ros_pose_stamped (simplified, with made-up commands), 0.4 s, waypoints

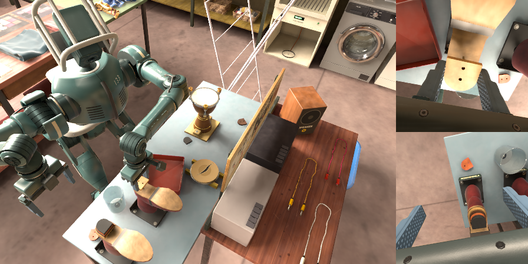R 348 -350 966, 8 2 -100, -24 97 0, 110. L 444 -123 871, 0 -1 -100, 21 -98 1, 45. Base. Camera 885 -382 1697, -41 52 -75, 75 66 4
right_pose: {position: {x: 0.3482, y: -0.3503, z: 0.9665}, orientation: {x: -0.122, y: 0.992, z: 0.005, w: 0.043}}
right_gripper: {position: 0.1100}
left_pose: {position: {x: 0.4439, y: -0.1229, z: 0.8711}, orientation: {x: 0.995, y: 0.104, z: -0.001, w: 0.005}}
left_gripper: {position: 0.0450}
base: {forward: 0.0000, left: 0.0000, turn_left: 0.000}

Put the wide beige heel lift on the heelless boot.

right_pose: {position: {x: 0.3483, y: -0.3500, z: 0.9667}, orientation: {x: -0.115, y: 0.992, z: 0.006, w: 0.042}}
left_pose: {position: {x: 0.4438, y: -0.1231, z: 0.8609}, orientation: {x: 0.994, y: 0.111, z: 0.001, w: 0.003}}
left_gripper: {position: 0.0324}
base: {forward: -0.0006, left: 0.0002, turn_left: 0.000}
